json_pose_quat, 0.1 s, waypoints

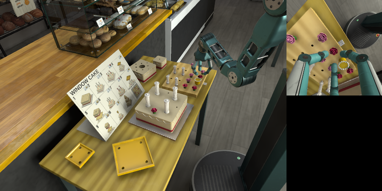R 221 -382 60, 0 1 -100, 0 100 1, 37, tips 0 -27 152, 23 13 152, -23 14 152. Base. Camera 442 666 782, 10 -75 -65, -100 -7 -7
{"arm": {"position": [0.221, -0.382, 0.060], "rotation": [0.002, 0.002, 1.000, 0.006], "gripper": 0.037, "thumb": [0.000, -0.027, 0.152], "index": [0.023, 0.013, 0.152], "middle": [-0.023, 0.014, 0.152]}, "base": [0.000, 0.000, 0.000]}

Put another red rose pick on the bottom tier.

{"arm": {"position": [0.219, -0.387, 0.024], "rotation": [0.001, 0.001, 1.000, 0.001], "gripper": 0.036, "thumb": [0.000, -0.025, 0.152], "index": [0.023, 0.014, 0.152]}}
